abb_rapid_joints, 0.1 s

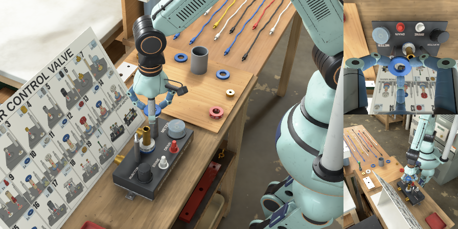R joints -33 24 105 -4 47 -24, 401 258 170, 0 -1 -100, 51 86 0, 42, tips 0 -31 133, 24 14 132, -24 14 132. Torso joints 309. Base. Camera -49 1047 1067, 31 -63 -71, -89 -45 1
MoveAbsJ [-32.8,23.5,105.1,-4.4,47.0,-23.9], vmax, fine, tool0;
g_MoveTo 41.5;
Set_thumb [0.0,-31.2,133.2];
Set_index [23.9,13.9,132.2];
Set_middle [-24.0,13.5,132.2];
Set_torso [309.0];
Set_base [0.0,0.0,0.0];

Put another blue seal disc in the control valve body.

MoveAbsJ [-34.7,27.0,102.5,-4.2,46.0,-22.1], vmax, fine, tool0;
g_MoveTo 26.8;
Set_thumb [0.0,-25.5,130.7];
Set_index [16.1,9.4,128.8];
Set_middle [-16.8,9.4,128.9];
